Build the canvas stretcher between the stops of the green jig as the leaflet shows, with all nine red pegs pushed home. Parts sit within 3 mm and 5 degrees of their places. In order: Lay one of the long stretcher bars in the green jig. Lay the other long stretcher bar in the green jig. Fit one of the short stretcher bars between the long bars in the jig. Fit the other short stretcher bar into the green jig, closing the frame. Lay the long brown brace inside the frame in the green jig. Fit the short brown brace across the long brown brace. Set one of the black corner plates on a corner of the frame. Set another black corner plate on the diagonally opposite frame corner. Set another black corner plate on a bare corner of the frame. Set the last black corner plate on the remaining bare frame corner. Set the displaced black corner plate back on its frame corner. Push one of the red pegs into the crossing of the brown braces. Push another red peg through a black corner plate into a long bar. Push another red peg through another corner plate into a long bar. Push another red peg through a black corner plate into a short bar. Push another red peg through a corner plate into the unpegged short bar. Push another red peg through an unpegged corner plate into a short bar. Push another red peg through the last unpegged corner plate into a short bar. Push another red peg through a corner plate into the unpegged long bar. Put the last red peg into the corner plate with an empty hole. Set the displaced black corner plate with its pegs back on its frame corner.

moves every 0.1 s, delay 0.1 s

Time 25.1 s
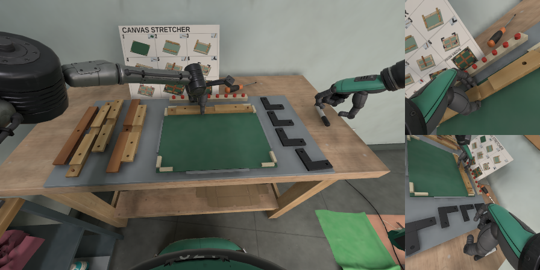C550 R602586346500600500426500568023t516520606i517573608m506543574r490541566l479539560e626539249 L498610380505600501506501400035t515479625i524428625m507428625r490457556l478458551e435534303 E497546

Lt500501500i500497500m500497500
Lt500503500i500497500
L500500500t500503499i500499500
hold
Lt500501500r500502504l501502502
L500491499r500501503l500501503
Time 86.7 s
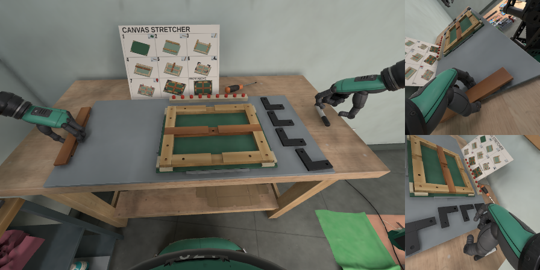C550 R602586346500600500426500568023t516520606i517573608m506543574r490541566l479539560e626539249 L381612338500600500402500482036t515479624i524428625m506429625r490460566l479461559e377545260 E497546

Lt500501500i500503500m500501500
Li500504501
Lt501489498i500503499m500505498r500500499
Lt502477494i499507498m500510496r500500497l500500498
Lt503469490i499511496m499513495
L500496500t503472491m499514495r500500497l501500497
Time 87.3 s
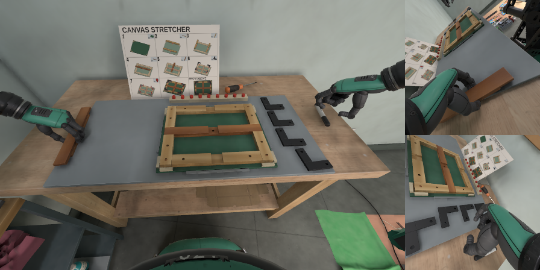C550 R602586346500600500426500568023t516520606i517573608m506543574r490541566l479539560e626539249 L381612338500600500402500482031t515476624i524430625m506431625r490460564l479461558e377545260 E497546

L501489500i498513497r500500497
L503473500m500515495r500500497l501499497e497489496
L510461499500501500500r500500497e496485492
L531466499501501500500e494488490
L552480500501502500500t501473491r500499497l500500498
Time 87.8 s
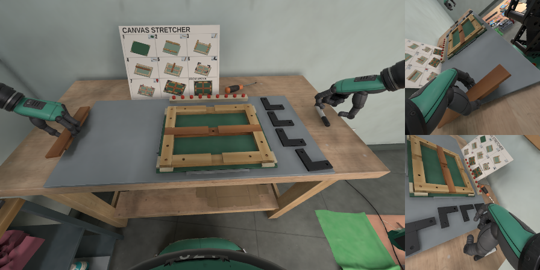C550 R602587346500600500426500568023t516520606i517573608m506543574r490541566l479539560e626539249 L383602339500600500402500482030t516476624i523430625m506431625r490460561l479460555e376542258 E497546

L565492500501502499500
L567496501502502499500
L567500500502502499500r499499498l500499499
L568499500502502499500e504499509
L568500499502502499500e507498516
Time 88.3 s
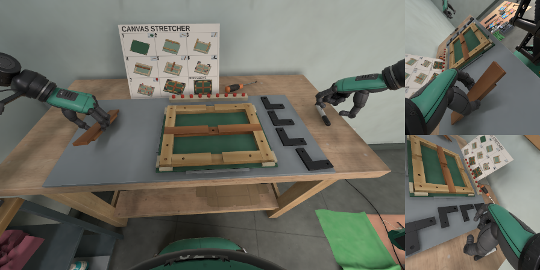C550 R602586346500600500426500568023t516520606i517573608m506543574r490541566l479539560e626539249 L419596339500600504401500486030t515476624i523431625m507431625r490459557l479460552e376540258 E497546

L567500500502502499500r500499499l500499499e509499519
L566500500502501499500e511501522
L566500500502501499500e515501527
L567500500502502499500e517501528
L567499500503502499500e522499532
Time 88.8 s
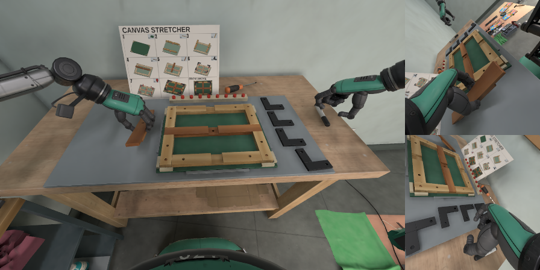C550 R602586346500600500426500568023t516520606i517573608m506543574r490541566l479539560e626539249 L455597340501600507401501489030t515476624i523431625m507431625r490458556l478459551e383540271 E497546

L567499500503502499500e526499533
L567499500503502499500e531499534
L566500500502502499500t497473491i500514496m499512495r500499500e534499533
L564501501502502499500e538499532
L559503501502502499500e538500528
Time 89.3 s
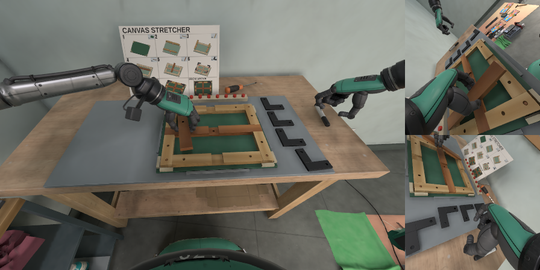C550 R602586346500600500426500568023t516520606i517573608m506543574r490541566l479539560e626539249 L490597340502599511400503492030t515476624i523430625m506431625r490457556l478459551e400539289 E497546

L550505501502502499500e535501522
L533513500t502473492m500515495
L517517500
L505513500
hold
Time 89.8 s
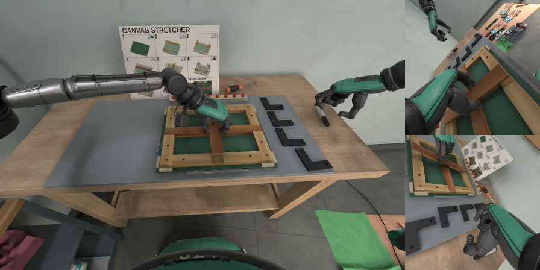C550 R602587346500600500426500568023t516520606i517573608m506543574r490541566l479539560e626539249 L510603340503599512400503494030t514476624i524431625m507431625r490457556l478459551e412542296 E497546

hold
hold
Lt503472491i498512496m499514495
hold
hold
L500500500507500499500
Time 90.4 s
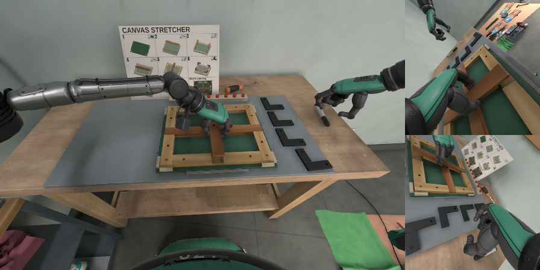C550 R602586346500600500426500568023t516520606i517573608m506543574r490541566l479539560e626539249 L510603340503599513400504494030t514476624i523431625m507431625r490457556l478459551e412542296 E497546

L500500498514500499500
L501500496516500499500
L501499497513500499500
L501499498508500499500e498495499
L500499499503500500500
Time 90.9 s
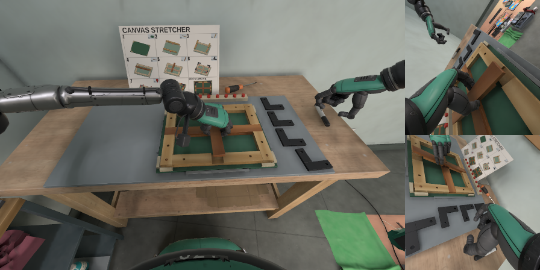C550 R602586346500600500426500568023t516520606i517573608m506543574r490541566l479539560e626539249 L510603340504594534400506495030t514476624i523431625m506431625r490457556l478459551e408539294 E497546

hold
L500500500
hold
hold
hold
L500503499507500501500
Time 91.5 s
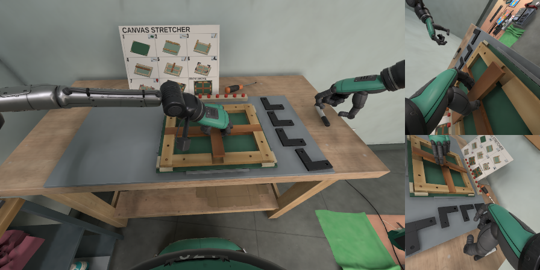C550 R602586346500600500426500568023t516520606i517573608m506543574r490541566l479539560e626539249 L510603340504594535400506495030t514476624i523431625m507431625r490457556l478459551e408538294 E497546

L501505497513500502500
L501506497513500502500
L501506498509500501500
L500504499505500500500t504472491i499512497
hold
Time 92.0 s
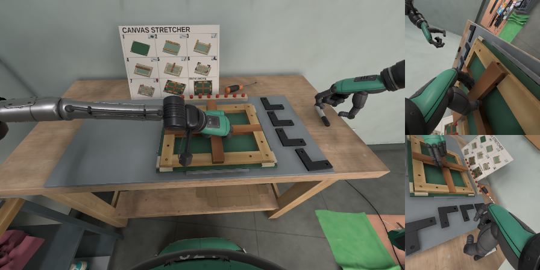C550 R602586346500600500426500568023t516520606i517573608m506543574r490541566l479539560e626539249 L510606340502586551400505496030t514476624i523431625m507431625r490457556l478459551e407543294 E497546

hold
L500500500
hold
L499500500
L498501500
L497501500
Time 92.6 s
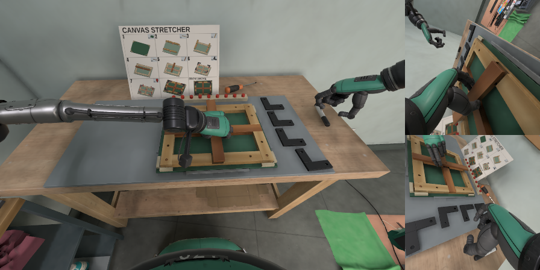C550 R602586346500600500426500568023t516520606i517573608m506543574r490541566l479539560e626539249 L510606340502586551400505496030t515476624i523431625m507431625r490457556l478459551e407543293 E497546

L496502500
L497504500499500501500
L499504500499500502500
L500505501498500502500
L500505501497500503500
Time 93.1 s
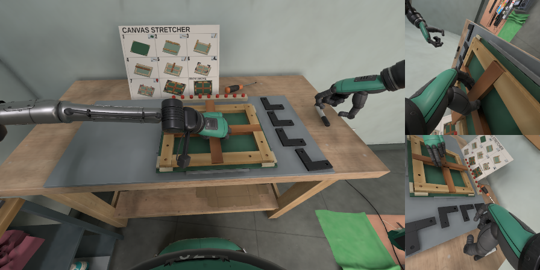C550 R602586346500600500426500568023t516520606i517573608m506543574r490541566l479539560e626539249 L509607340501587550400503496030t515476624i523431625m507431625r490457556l478459551e407543293 E497546

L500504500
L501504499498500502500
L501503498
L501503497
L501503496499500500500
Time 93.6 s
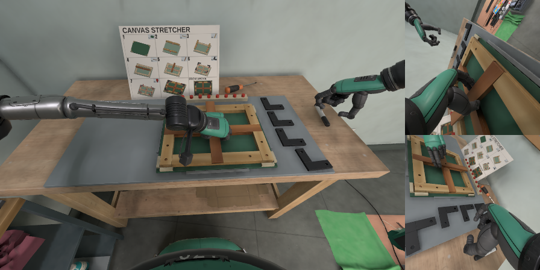C550 R602586346500600500426500568023t516520606i517573608m506543574r490541566l479539560e626539249 L509608340498588547400500496030t514476624i523431625m506431625r490457556l478459551e409541295 E497546

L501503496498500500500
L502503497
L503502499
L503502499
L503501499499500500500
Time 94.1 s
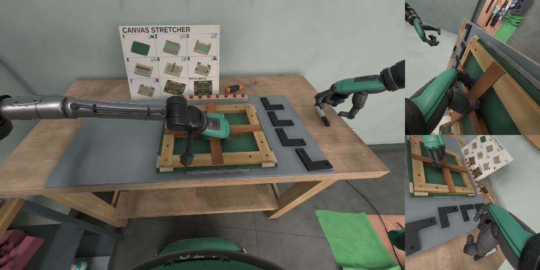C550 R602586346500600500426500568023t516520606i517573608m506543574r490541566l479539560e626539249 L510608339498589546400500496030t514476624i523431625m506431625r490457556l478459551e410541295 E497546

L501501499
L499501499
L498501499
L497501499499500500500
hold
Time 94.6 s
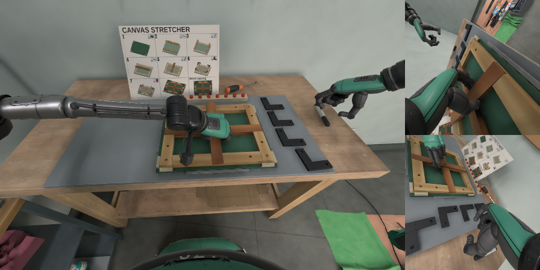C550 R602586346500600500426500568023t516520606i517573608m506543574r490541566l479539560e626539249 L509608339498589545400500496030t514476624i523431625m506431625r490457556l478459551e409541295 E497546

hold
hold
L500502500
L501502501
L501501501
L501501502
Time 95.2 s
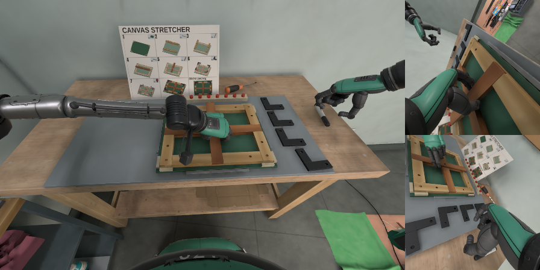C550 R602586346500600500426500568023t516520606i517573608m506543574r490541566l479539560e626539249 L510608339498589545400500496030t514476624i523431625m506431625r490457556l478459551e410541295 E497546

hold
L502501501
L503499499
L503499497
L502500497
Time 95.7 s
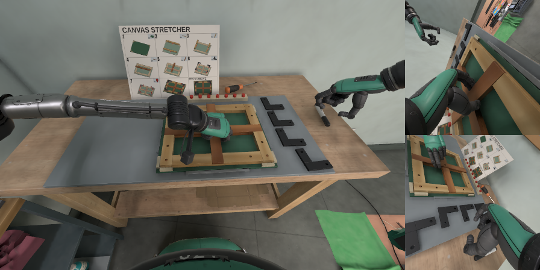C550 R602586346500600500426500568023t516520606i517573608m506543574r490541566l479539560e626539249 L510609339498590544400499496030t515476624i523431625m507431625r490457556l478459551e410541295 E497546

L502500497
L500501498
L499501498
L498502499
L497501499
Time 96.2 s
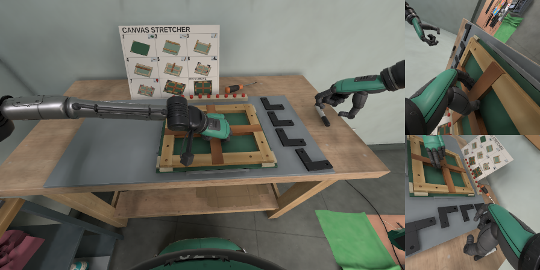C550 R602586346500600500426500568023t516520606i517573608m506543574r490541566l479539560e626539249 L510609339498589545400500496030t514476624i523431625m506431625r490457556l478459551e410542295 E497546

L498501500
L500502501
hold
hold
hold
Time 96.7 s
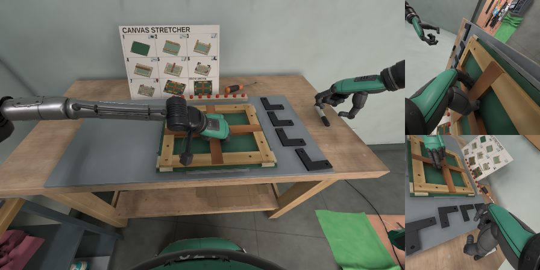C550 R602586346500600500426500568023t516520606i517573608m506543574r490541566l479539560e626539249 L509610340498589545400500496030t515476624i523431625m506431625r490457556l478459551e410542295 E497546

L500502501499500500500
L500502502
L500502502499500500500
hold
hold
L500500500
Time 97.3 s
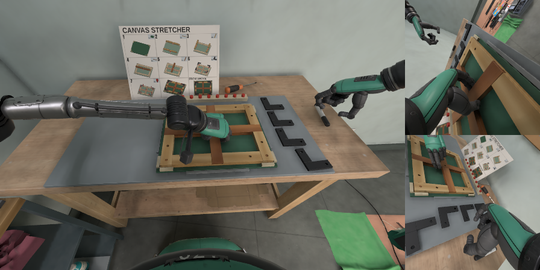C550 R602586346500600500426500568023t516520606i517573608m506543574r490541566l479539560e626539249 L510610340498590543400500496030t515476624i523431625m507431625r490457556l478459551e410542295 E497546

hold
Lt505472491i499512497m499515494
hold
L500500500
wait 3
Lt504473492i499511498m499514495
R498501501500502500500 Lt502487497i500505499m499507498
R496502503500503500500 Lt500501500i500500499m501500500
R494502504500505500500 L500500500i500499500m500499500
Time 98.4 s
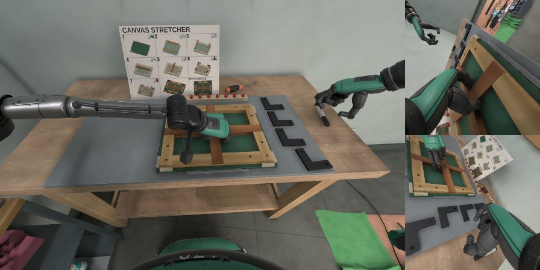C550 R601587346500600500428500569023t516520606i517573608m506543574r490541566l479539560e626539249 L510610340498590543400500496031t515477624i524431625m506431626r490457556l478459551e410541295 E497546

R494502505500506500500 Lt500501500i500498500m500498500
R493504505500508500500 Lt500501500i500498501m500498500
R492505506500509500500 Lt500503500i500497500m500497500
R490504507500510500500 Lt501504500i500497500m500497500
R489504508501511500500
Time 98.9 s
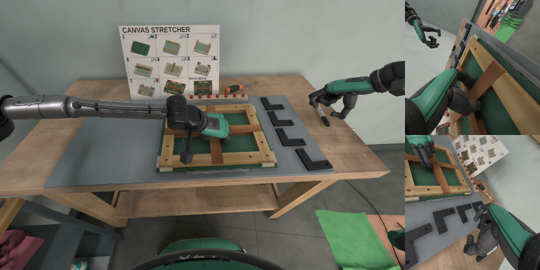C550 R598589349500600499438501578023t516520606i517573608m506543574r490541566l479539560e626541250 L510610340498590543400500496038t515480624i524427625m506427626r490457556l478459551e410541295 E497546

R489505509501511500500 Lt500501500m500498500r500502504l501502502
R489506509500511500500 L500499500l501503503
R489505509500512500500 L499495500r500501504l500501505
R489505509500512500500 L499488501t500499500r500500504l500500504
R490505508500512500500 L499473501l500501503
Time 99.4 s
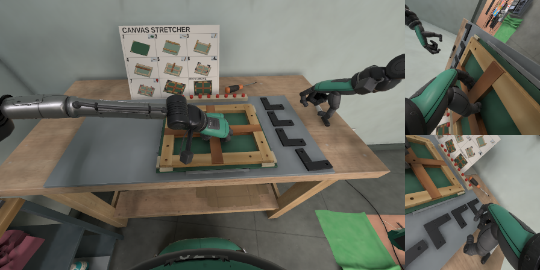C550 R592591354500600500454500589023t516520606i517573608m506543574r490541566l479539560e625543252 L509609340498590543400500496042t515482624i524426625m506425626r490459560l479461554e410541295 E497546

R489505508500512500500 L499458501r500500503l501501503
R489506508501512499500 L496446500499499500500l500500502
R489506509501511499500 L489443500498497499500r500500502e488472491
R489507509500511500500 L468458501495491498500l500499501e476479482
R489509508500511500500 L448478502492486497500r500501501e463491472
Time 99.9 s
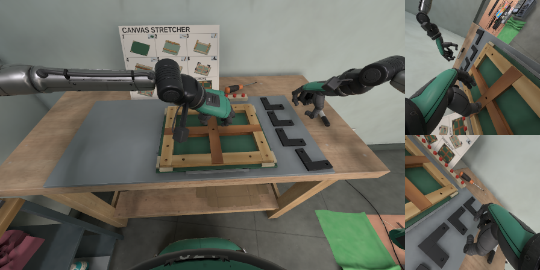C550 R586595359500600500476500597023t516520606i517573608m506543574r490541566l479539560e623549258 L506584340498591542400501493041t515482624i524426625m506425626r490459565l478461559e402528290 E497546

R490511507500511500500 L437492502490483496500r500501501
R491513506500509500500 L433498502490482496500
R493514505500507500500 L433500502490481496500
R496514504500505499500 L434501502490482496500
R498514502 L434501502490482496500e475504461
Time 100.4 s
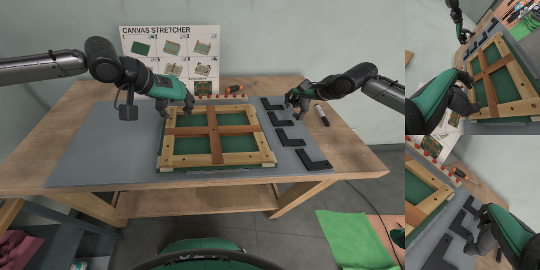C550 R582601362499600500491500600023t516520606i517573608m506543574r490541566l479539560e621553261 L476581340495596526407505464041t515482624i524426625m506425626r490460566l479461559e386530274 E497546

R498513500500501500500 L434501503490482497500e478503461
R499512500 L434500503490482497500e483505465
R500510500 L435500503490482496500e487506468
R500510499 L442505502491484497500e490504474
R500507500 L452510501493487498500
